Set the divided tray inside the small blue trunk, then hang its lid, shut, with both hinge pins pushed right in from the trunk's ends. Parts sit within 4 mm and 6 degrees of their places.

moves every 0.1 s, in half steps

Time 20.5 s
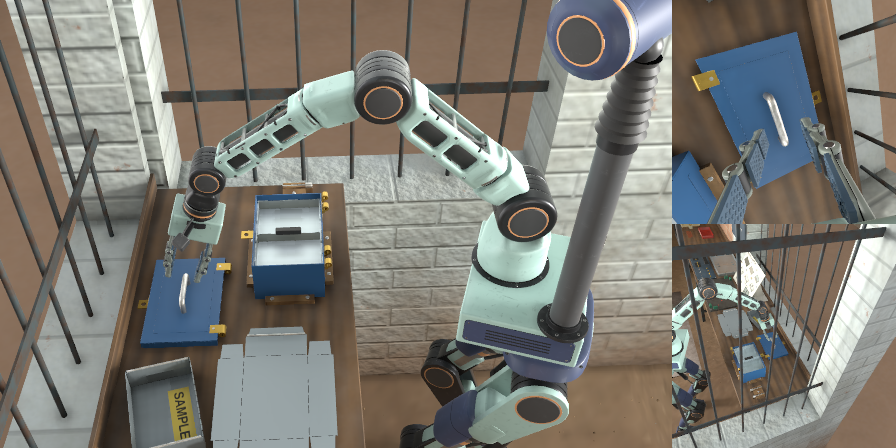C542 R418772518470595507405470498045e514662510

hold
hold
R500500500500500500500
hold
R500502500
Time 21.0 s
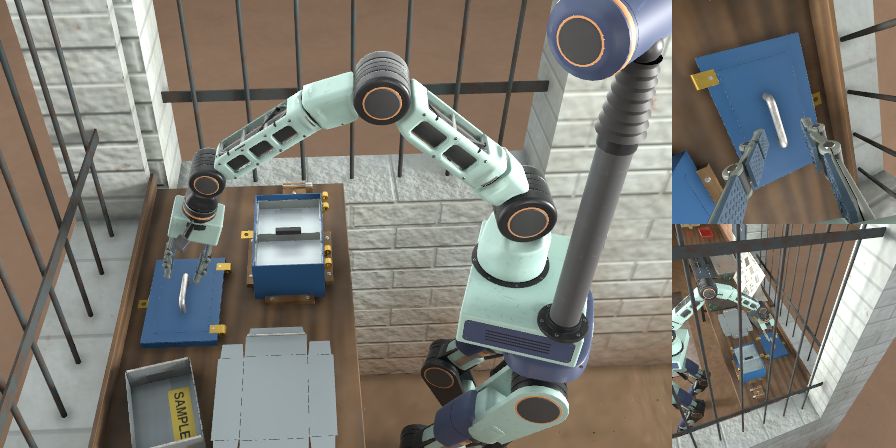C542 R418773518470595507405470497045e514662510

R500508500
R497516500
R494528501
R494536501
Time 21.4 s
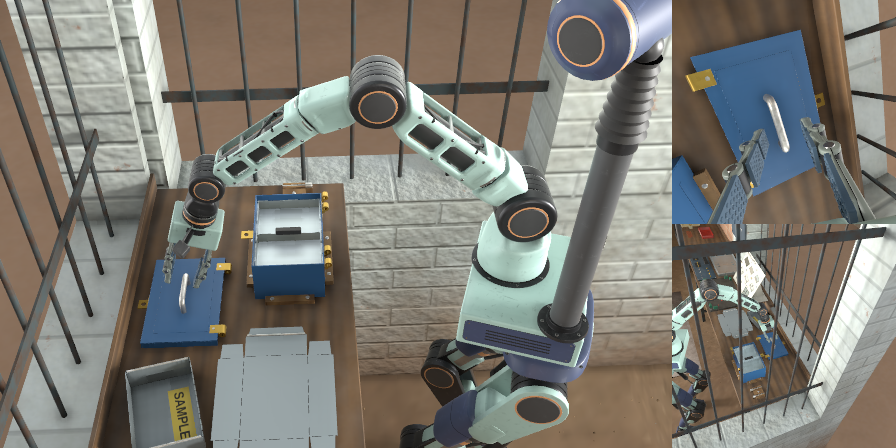C542 R417776519470595507405470497045e512664510

R494538501
R496532502
R496522502500500500500
R497514500
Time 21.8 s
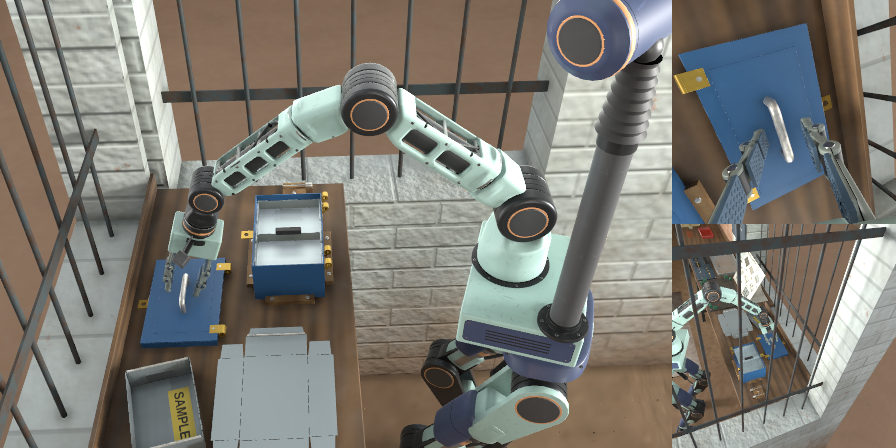C542 R416783519470595507405470497045e509667510

R500508500
hold
hold
R500498500500500500460
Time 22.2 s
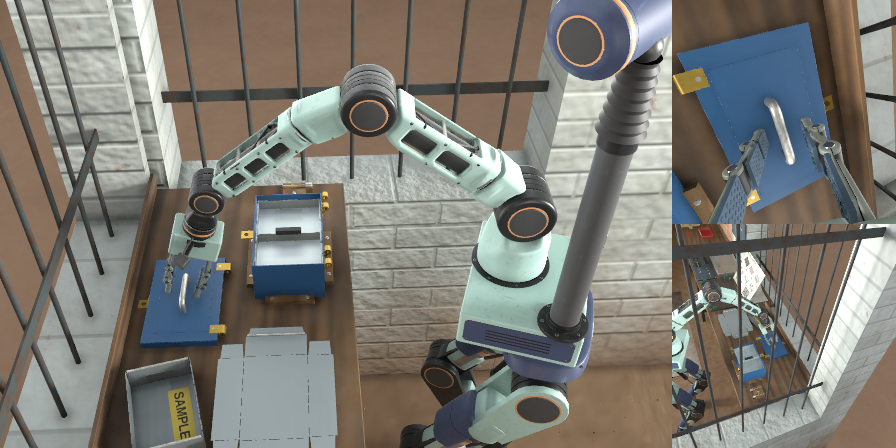C542 R416784519470595507405470497045e509668510

R498500499500500500460
R498500499500500500460
R500500500500500500467
hold
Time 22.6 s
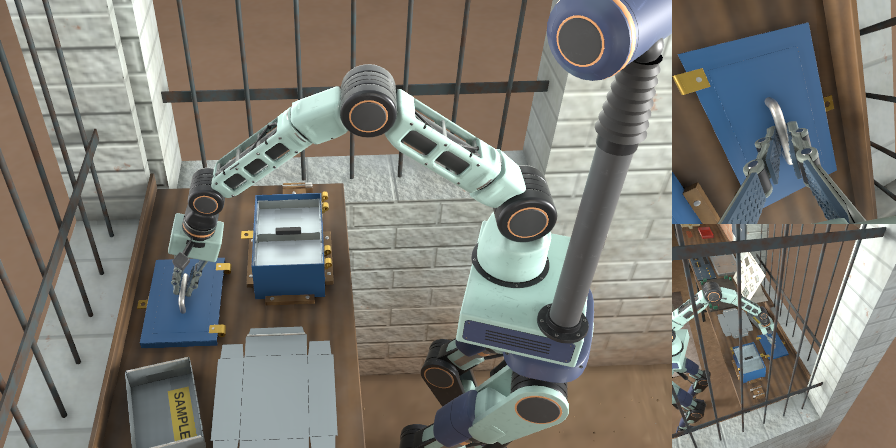C542 R416784519470595507405470497011e509668510

hold
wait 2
R500488500
R502472501
R502446501
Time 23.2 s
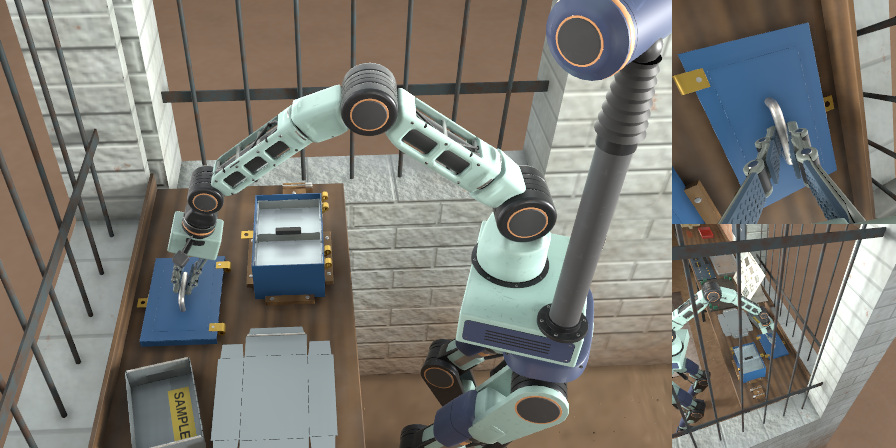C542 R416782519470595507405470497011e510667510

R503422502
R510406507
R520402513e544454501
R538410523e552450504
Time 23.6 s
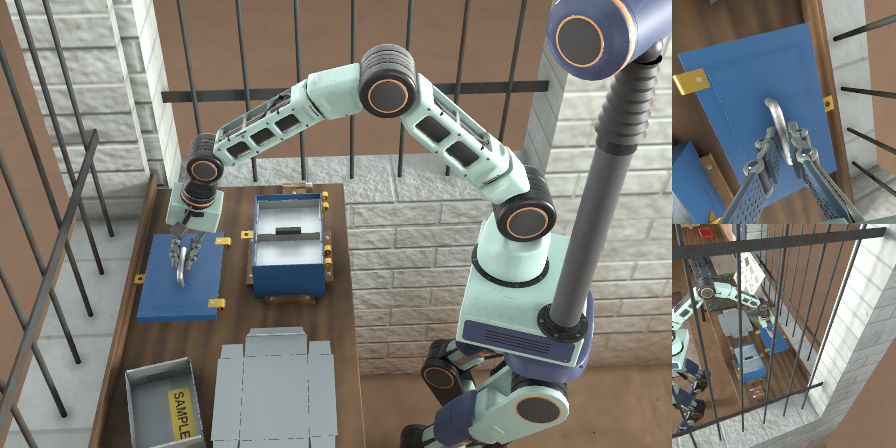C542 R418763520470595506405470497011e518658511

R551422531
R570442543
R581460549
R586478552
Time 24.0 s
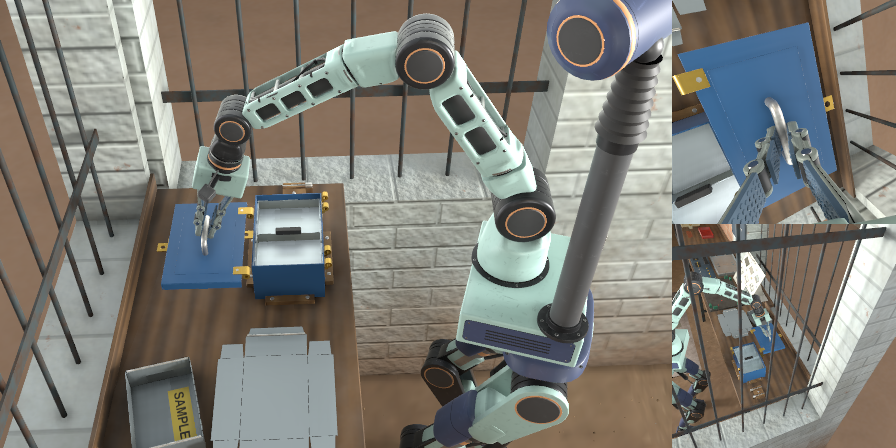C542 R433751529469595506405469497011e532647514

R589490555
R592500557
R593506556
R586512552
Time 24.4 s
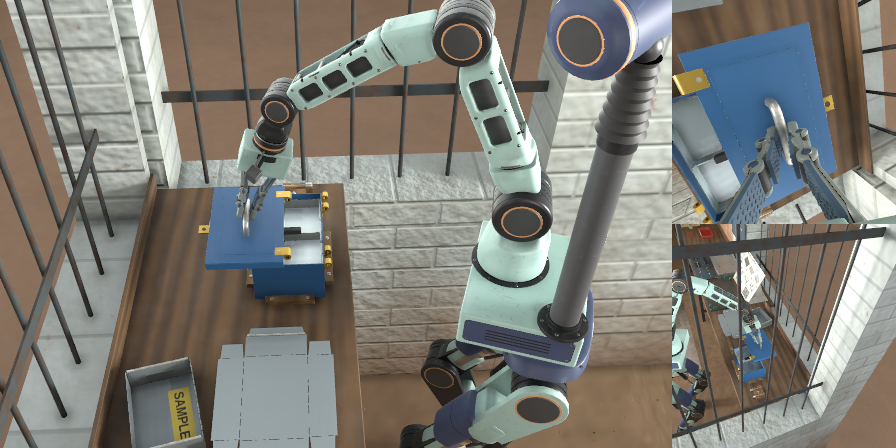C542 R450750540469595506405469497011e547640518

R579518547
R564522538
R548522529501500498500
R528518516
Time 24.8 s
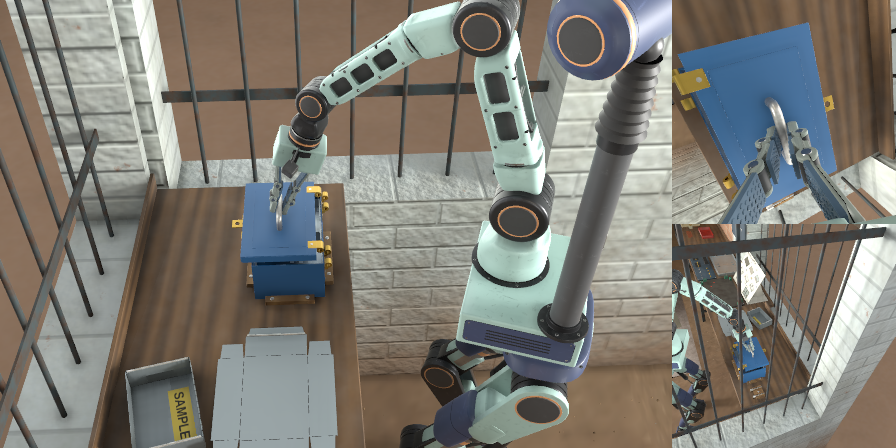C542 R467755550469595506405470497011e554637520

R512512507
R505504504
hold
hold
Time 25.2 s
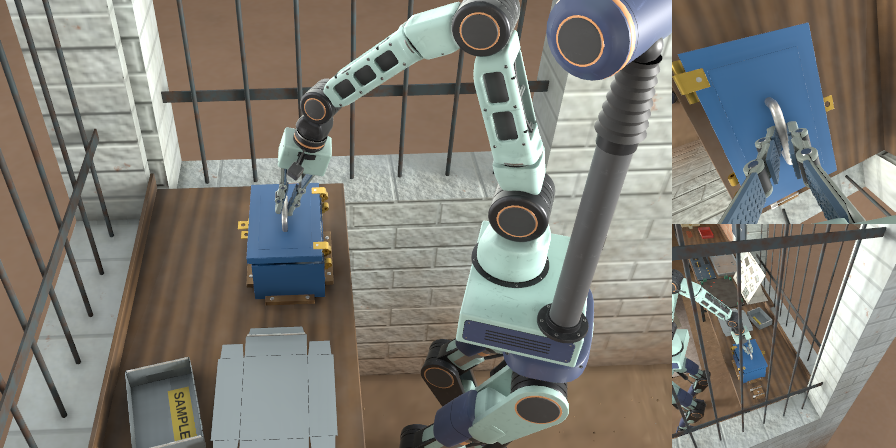C542 R469757551470595507405470497011e554637520

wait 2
R501500498
R504504498
R507506498
R506508499
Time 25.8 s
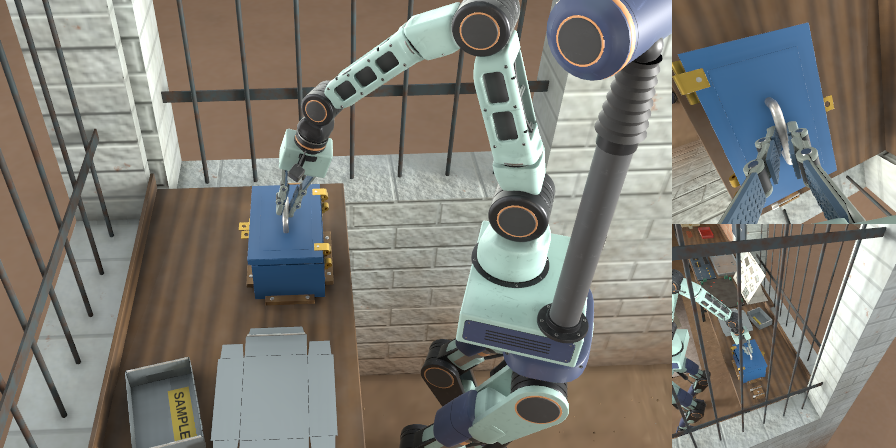C542 R470758550470595507405470497011e554637520

R503508500
R501508498
R501508498
R500508500
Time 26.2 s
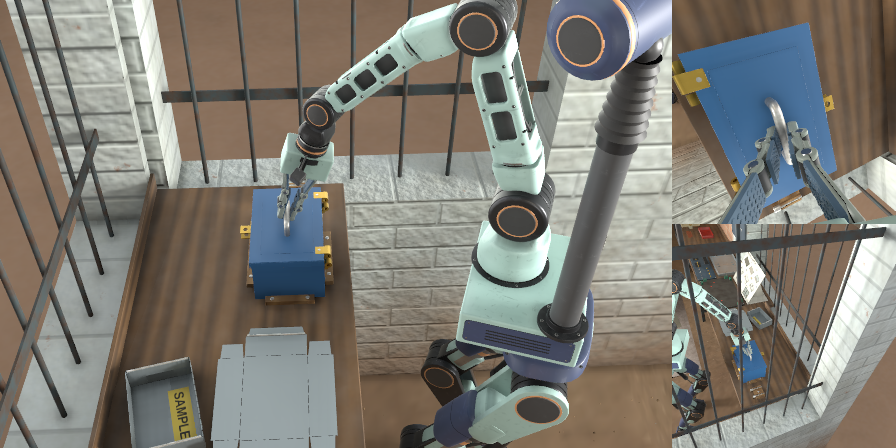C542 R470760550470595507405470497011e553638521

R500510500
R502510501
R503508500
R500504500
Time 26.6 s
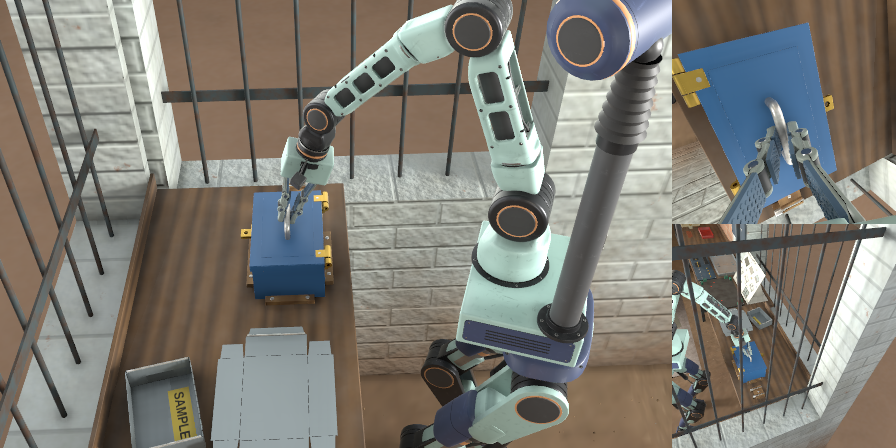C542 R470763550470595507405470497011e551638521

R500502500
hold
hold
R500502500500500500519
